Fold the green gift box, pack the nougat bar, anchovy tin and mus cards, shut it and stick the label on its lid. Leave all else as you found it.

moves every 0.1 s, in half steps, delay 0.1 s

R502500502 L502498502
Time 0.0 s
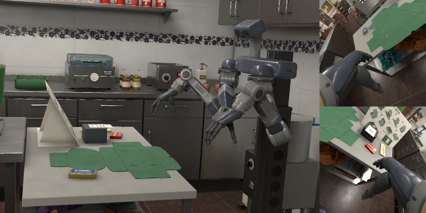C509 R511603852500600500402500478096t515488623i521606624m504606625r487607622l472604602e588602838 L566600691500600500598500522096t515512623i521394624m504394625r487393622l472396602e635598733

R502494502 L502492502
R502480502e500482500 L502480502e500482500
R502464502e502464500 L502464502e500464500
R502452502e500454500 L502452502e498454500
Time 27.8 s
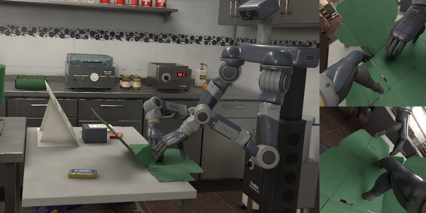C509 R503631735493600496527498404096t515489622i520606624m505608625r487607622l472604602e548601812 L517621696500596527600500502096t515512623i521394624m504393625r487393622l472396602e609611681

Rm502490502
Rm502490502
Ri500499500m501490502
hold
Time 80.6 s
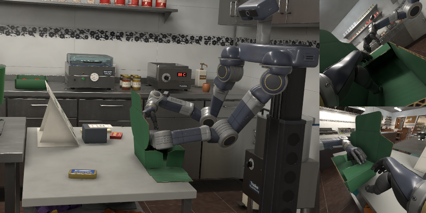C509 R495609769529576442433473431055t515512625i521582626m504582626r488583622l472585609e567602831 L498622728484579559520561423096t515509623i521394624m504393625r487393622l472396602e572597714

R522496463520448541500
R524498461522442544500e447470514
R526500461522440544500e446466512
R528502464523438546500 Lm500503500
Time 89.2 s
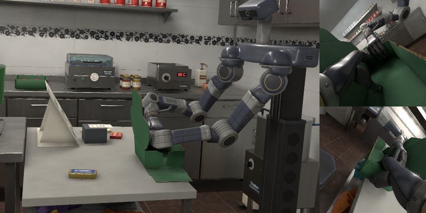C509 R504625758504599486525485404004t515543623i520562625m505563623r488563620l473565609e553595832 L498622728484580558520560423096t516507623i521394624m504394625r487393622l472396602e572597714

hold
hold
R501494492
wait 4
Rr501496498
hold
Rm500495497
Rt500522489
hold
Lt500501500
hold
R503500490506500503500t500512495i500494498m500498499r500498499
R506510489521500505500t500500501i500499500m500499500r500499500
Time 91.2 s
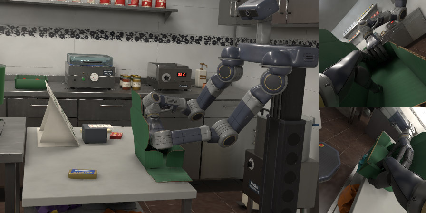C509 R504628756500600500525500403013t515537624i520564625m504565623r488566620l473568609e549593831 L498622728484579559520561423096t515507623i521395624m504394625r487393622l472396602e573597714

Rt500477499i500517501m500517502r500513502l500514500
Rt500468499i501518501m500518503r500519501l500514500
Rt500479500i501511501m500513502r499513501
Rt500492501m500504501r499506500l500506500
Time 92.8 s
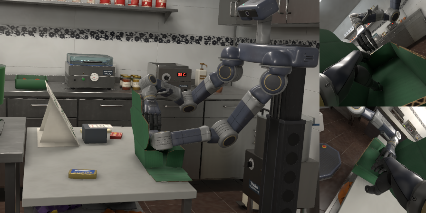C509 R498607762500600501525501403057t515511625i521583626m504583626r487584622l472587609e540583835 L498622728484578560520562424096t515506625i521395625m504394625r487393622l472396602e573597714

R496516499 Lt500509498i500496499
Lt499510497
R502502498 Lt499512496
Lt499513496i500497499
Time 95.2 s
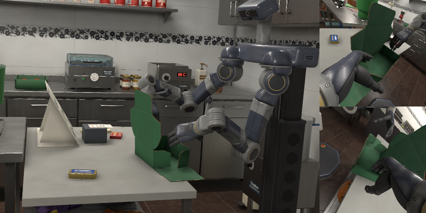C509 R497608764500600499525499403058t515511625i521583626m504585628r487584622l473586609e541584835 L533600694510559580599493492096t515512623i521394624m504394625r487393622l472396602e593610700

L538510459514466464500e544510466
L532510462513470470500e539506471
L531512466513474470500e536504475
L531514468512474472500e534502479
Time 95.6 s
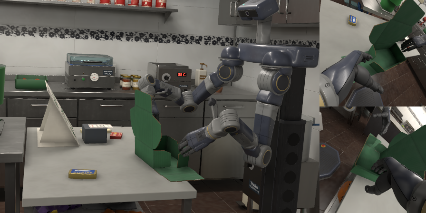C509 R497608764500600500525500403058t515511625i521583626m504584625r487584622l473586609e540584835 L540602685504548588593466514096t515512623i521394624m504394625r487393622l472396602e604612693

L527514470510474473500e531502482
L527514470510474473500e529500484
L527518468512474473500e531500484
L529522466512470472500e532500487
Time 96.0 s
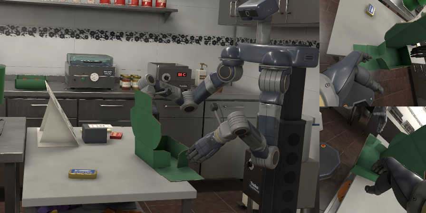C509 R497608764500600500525500403058t515511625i521583626m504584625r487584622l473586609e541584835 L546605679495540591579446528096t515512623i521394624m504394625r487393622l472396602e611613689

L532526464513468468500e534498489
L536532461516464464500e535498493
L536540459518460462500e535498497
L526528474512472473500e522498499
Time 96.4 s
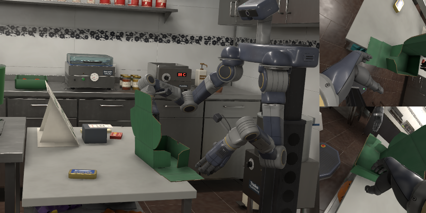C509 R497608764500600500525500403058t515511625i521583626m504584625r487584622l473586609e541583835 L552612671480532593554425538096t515512623i521394624m504394625r487393622l472396602e619612687

L512510490504488488500e508500499
L502502498500498498500e502500498
Le502500498
hold
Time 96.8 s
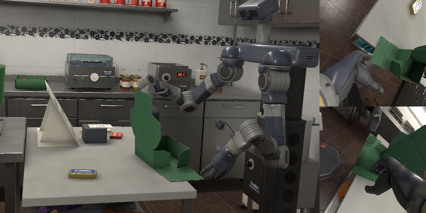C509 R497608764500600500525500403058t515511625i521583626m504584625r487584622l473586609e541584835 L554614668474530592544419539096t515512623i521394624m504394625r487393622l472396602e622612687

hold
hold
L504498501
R504498503
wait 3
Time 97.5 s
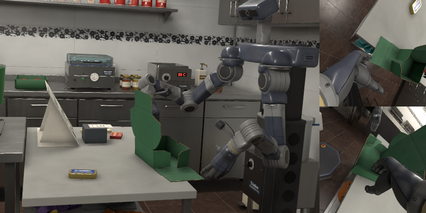C509 R497608764500600500525500403058t515511625i521583626m504584625r487584622l473586609e541584835 L554614668474531592544419539096t515512623i521394624m504394625r487393622l472396602e622612687

L506498501507498479500e530490450
L514502504516498458500e550476408
R502498500 L521518519516498458500e545478440
L520532541513498468500e530490488
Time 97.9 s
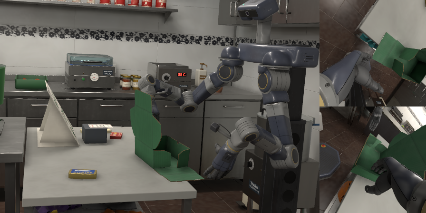C509 R497608764500600500525500403058t515511625i521583626m504584625r487584622l473586609e541584835 L556615669479528594526409533096t515512623i521394624m504394625r487393622l472396602e627610678

L500532557510498473500e514498498
L477528559510498475500e494498489
L468518538507500483500
L469506507
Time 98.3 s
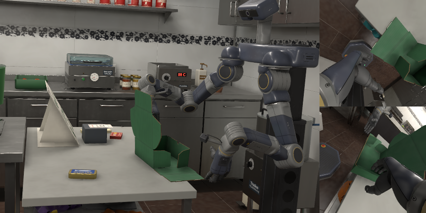C509 R497608765500600500525500403058t515511625i521583626m504584625r487584622l473586609e541583835 L553621681483524596506403525096t515512623i521394624m504394625r487393622l472396602e629608674

L470500487
L469498479
R502498502 L469498477e488480448
R502496498502500500500 L469500479e492474444
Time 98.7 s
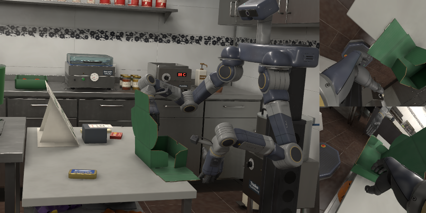C509 R497608764500600500525500403058t515511625i521583626m504584625r487584622l473586609e541584835 L547621678484524596506403525096t515512623i521394624m504394625r487393622l472396602e627606667

R508490461508500501500 L480500487e495482463
R515486415512498504500 L497496495498502502500
R519496402512498504500 L517482509487522516500e515486482
R519514412 L533468521477546533500e526478474
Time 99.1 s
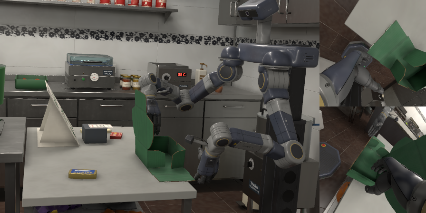C509 R499606753499600506526506404058t515511625i521583626m504584625r487584622l473586609e535581831 L544621676486525596509404527096t515512623i521394624m504394625r487393622l472396602e626602659

R513538437 L528460527471558542500e515478470
R508562461498498500500 L512460530471560542500e495480469
R500582484492498499500 L497466532471562542500e481480467
R496594499488498498500 L487474532471560542500e473480468
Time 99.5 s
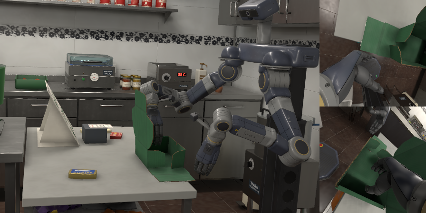C509 R501616740499600507527507404058t515511625i521583626m504584625r487584622l473586609e532583822 L549614681516546587550420533096t515512623i521394624m504394625r487393622l472396602e628598652

R495574505490498499500 L479484529471560542500
R499544504 L476490527471560542500
R502526502 L470496526471560542500
R504524503e504502501 L468502524472556540500
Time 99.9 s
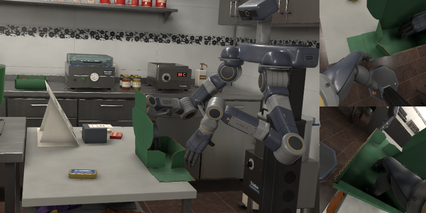C509 R500630740500600501528501404057t515511625i521583625m504583625r487584622l473586609e538590822 L545611686532571562584448516096t515512623i521394624m504394625r487393622l472396602e622594646

R501526504 L480504515482536526500
R501526504
L498502500
hold
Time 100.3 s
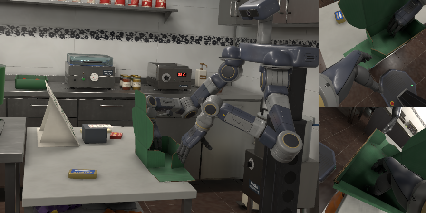C509 R500630740500600500527500404057t515510624i521583625m504582625r487584622l473586609e538590822 L541612688533583546593463501096t515512623i521394624m504394625r487393622l472396602e617591644

Rm499502501 L498500502500500500500
hold
Ri500502500 L491500509498502502500
L472502522495504505500
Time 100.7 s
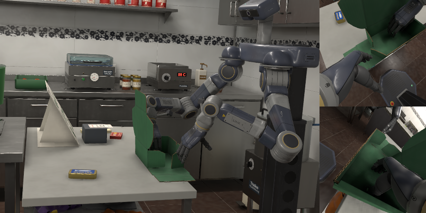C509 R500630740500600500528500404057t515510624i521582625m504582625r487584622l473586609e538590822 L540613689532583545593463501096t515512623i521394624m504394625r487393622l472396602e616592644

Rm499503501 L460502536493506507500
R501526504504500501500t501500500 L461502543491508509500e453490493
L471500548491508509500
Ri501502501 L481500556491504507500
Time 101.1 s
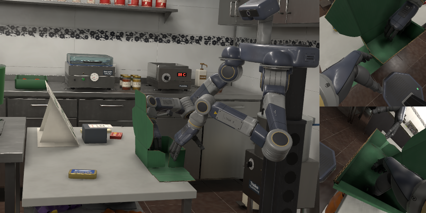C509 R500630740500600500528500404057t515510624i521583625m504582625r487584622l473586609e538590822 L533613696530587539595468498096t515512623i521394624m504394625r487393622l472396602e609590643

L492500564491502505500
Ri501503501m500504502 L504500565490504500500
L519498563488502496500
L532498557487496490500i501500500e448490510
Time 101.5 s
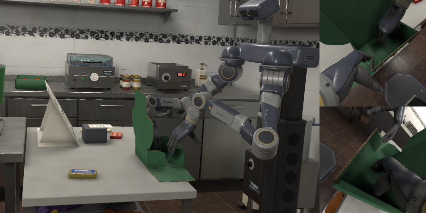C509 R500630740500600499527500404057t515510624i521583625m504583625r487584622l473586609e538590822 L533613709530590531595469498096t515512623i520394624m504394625r487393622l472396602e599590645

Rt500500501 L532498543489494490500
Ri500503501 L517498523
L494498489504498499500
Rm499504501 L465498450514498498500i501502501
